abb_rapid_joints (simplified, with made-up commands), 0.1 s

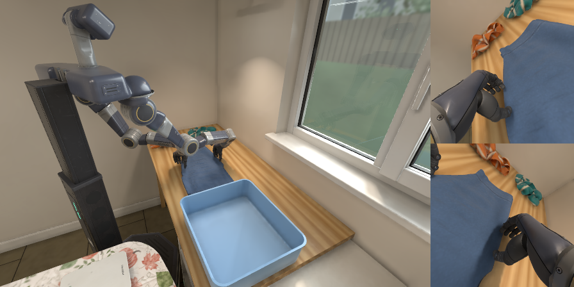R joints 8 46 2 31 36 -70 -84, 613 -177 836, 0 0 -100, 43 90 0, 45, tips 15 17 124, 21 77 125, 4 77 126, -13 78 121, -28 80 109. L joints -43 34 -21 53 -20 -105 120, 412 -56 838, 0 0 -100, -45 -89 0, 46, tips 15 -17 124, 21 -77 125, 4 -78 125, -13 -78 122, -28 -79 109. Torso joints 693. Base. Camera -300 -875 1542, 70 55 -46, 62 -79 0
T_ROB_R: MoveAbsJ [8.0,46.4,2.1,31.0,36.3,-70.0,-84.5], v10, fine, tool0;
T_ROB_R: g_MoveTo 45.4;
T_ROB_R: Set_thumb [14.9,16.5,124.1];
T_ROB_R: Set_index [20.6,76.9,124.8];
T_ROB_R: Set_middle [3.8,77.0,125.5];
T_ROB_R: Set_ring [-12.6,77.6,121.4];
T_ROB_R: Set_little [-27.8,79.8,109.5];
T_ROB_L: MoveAbsJ [-42.7,34.0,-21.2,52.6,-19.6,-104.6,120.2], v10, fine, tool0;
T_ROB_L: g_MoveTo 45.8;
T_ROB_L: Set_thumb [15.2,-16.6,123.9];
T_ROB_L: Set_index [20.9,-77.2,125.3];
T_ROB_L: Set_middle [3.9,-77.7,124.9];
T_ROB_L: Set_ring [-12.8,-77.9,121.7];
T_ROB_L: Set_little [-27.6,-79.4,109.5];
Set_torso [692.6];
Set_base [0.0,0.0,0.0];

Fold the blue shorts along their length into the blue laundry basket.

T_ROB_R: MoveAbsJ [7.4,47.2,2.1,29.1,36.5,-69.1,-84.9], v80, fine, tool0;
T_ROB_R: g_MoveTo 45.1;
T_ROB_R: Set_thumb [14.6,16.8,124.0];
T_ROB_R: Set_index [20.6,77.0,124.8];
T_ROB_R: Set_middle [3.8,76.9,125.6];
T_ROB_R: Set_ring [-12.6,77.6,121.3];
T_ROB_R: Set_little [-27.7,79.9,109.4];
T_ROB_L: MoveAbsJ [-44.6,35.7,-20.9,48.7,-19.0,-103.6,122.5], v200, fine, tool0;
T_ROB_L: Set_thumb [15.3,-16.5,123.9];
T_ROB_L: Set_index [20.9,-77.7,125.2];
T_ROB_L: Set_middle [4.0,-77.7,124.9];
T_ROB_L: Set_ring [-12.7,-78.4,121.7];
T_ROB_L: Set_little [-27.6,-79.6,109.4];
Set_base [0.1,0.0,0.0];
